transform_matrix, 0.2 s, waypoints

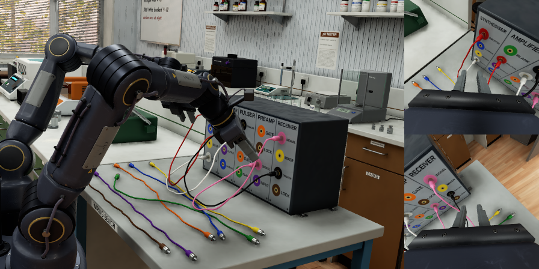R 572 -212 193, 68 -12 -72, -42 -87 -25, 25. L 587 157 212, 57 42 -70, 59 -81 0, 25. Base. Camera -159 -1134 496, 52 83 -22, 85 -52 7
right matrix: 0.601 -0.423 0.678 0.572 -0.476 -0.871 -0.121 -0.212 0.642 -0.250 -0.725 0.193; gripper: 0.025
left matrix: 0.567 0.590 0.575 0.587 0.418 -0.807 0.416 0.157 0.710 0.004 -0.704 0.212; gripper: 0.025
base: 0.000 0.000 0.000

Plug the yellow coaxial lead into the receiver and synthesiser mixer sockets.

right matrix: 0.538 -0.571 0.620 0.563 -0.543 -0.798 -0.263 -0.217 0.644 -0.195 -0.739 0.171
left matrix: 0.494 0.713 0.497 0.573 0.502 -0.701 0.507 0.191 0.710 -0.001 -0.704 0.193
